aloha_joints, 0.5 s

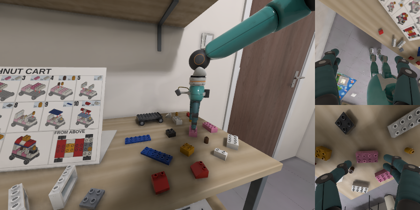R joints 75 109 -83 116 96 -61 88, 348 -468 56, -1 0 -100, 44 -90 -1, 75, tips 0 -47 146, 12 45 147, -12 45 147. L joints 112 71 -59 98 110 -110 148, 456 220 340, 0 0 -100, 0 -100 0, 126, tips 0 75 145, 12 -74 147, -12 -74 147. Torso joints 448. Base. Head -46 15. Camera 170 -67 238, 67 -69 -26, -72 -70 0
[1.948, 1.233, -1.037, 1.714, 1.921, -1.924, 2.591, 1.00, 0.000, 0.075, 0.145, 0.012, -0.074, 0.147, -0.012, -0.074, 0.147, 1.302, 1.902, -1.446, 2.025, 1.682, -1.060, 1.532, 0.60, 0.000, -0.047, 0.146, 0.012, 0.045, 0.147, -0.012, 0.045, 0.147, 0.448, 0.000, 0.000, 0.000, -0.801, 0.268]

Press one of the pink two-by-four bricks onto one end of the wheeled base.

[1.947, 1.233, -1.037, 1.713, 1.921, -1.924, 2.591, 1.00, 0.000, 0.075, 0.145, 0.012, -0.074, 0.147, -0.012, -0.074, 0.147, 1.250, 1.846, -1.473, 2.004, 1.624, -0.988, 1.567, 0.60, 0.000, -0.047, 0.146, 0.012, 0.046, 0.147, -0.012, 0.046, 0.147, 0.448, 0.000, 0.000, 0.000, -0.799, 0.269]
